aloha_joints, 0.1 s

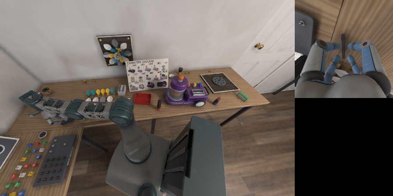R joints 40 -55 88 2 21 90 77, 720 7 76, 0 0 -100, 11 -99 0, 39, tips 0 -29 157, 29 0 157, 0 29 157, -29 0 157. Torso joints 580. Base. Head -69 52. Camera -32 94 785, 22 -58 -79, -93 -36 0
[0.706, -0.966, 1.540, 0.036, 0.371, 1.567, 1.346, 0.25, 0.000, -0.029, 0.157, 0.029, 0.000, 0.157, 0.000, 0.029, 0.157, -0.029, 0.000, 0.157, 0.580, 0.000, 0.000, 0.000, -1.204, 0.907]

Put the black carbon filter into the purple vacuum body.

[0.757, -0.978, 1.548, 0.066, 0.004, 1.530, 1.674, 0.25, 0.000, -0.029, 0.157, 0.030, 0.000, 0.157, 0.000, 0.029, 0.157, -0.030, 0.000, 0.157, 0.580, 0.000, 0.000, 0.000, -1.204, 0.907]
